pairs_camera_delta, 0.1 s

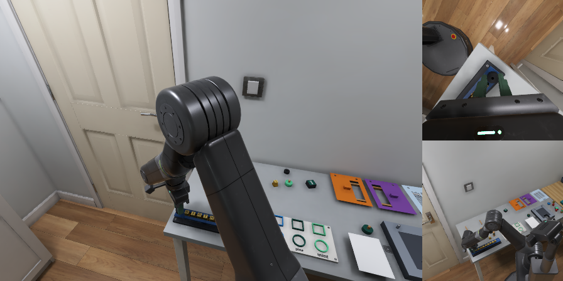R -122 254 783, 0 83 56, -50 -49 72, 24. Base. Camera 1506, 0 -82 -57

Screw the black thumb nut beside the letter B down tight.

position x=+0 y=-1 z=+0 rotation rx=-0.1 ry=+25.1 rz=+17.3 grip=-24
